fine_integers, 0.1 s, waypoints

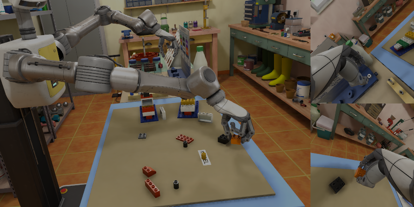R 843 -414 61, 1 0 -100, 88 -48 1, 25, tips 15 30 134, 28 71 135, 8 72 135, -11 43 66. L 683 272 228, 0 0 -100, -98 21 0, 44, tips 14 -21 134, 26 -81 135, 7 -81 135, -11 -44 71. Base. Camera 575 -1170 520, 0 93 -37, 99 -4 -9
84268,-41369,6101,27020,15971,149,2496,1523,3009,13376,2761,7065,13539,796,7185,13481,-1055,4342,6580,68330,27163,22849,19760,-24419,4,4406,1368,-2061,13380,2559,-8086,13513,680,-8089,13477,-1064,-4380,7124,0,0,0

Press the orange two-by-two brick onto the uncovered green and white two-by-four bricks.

83496,-35876,6819,27293,15592,-28,1122,2006,7065,11489,2291,4733,12648,587,4991,12486,-1055,4442,6281,68360,27131,22787,19682,-24490,-33,4388,1373,-2014,13387,2585,-8146,13518,677,-8084,13481,-1067,-4410,7050,49,68,-6
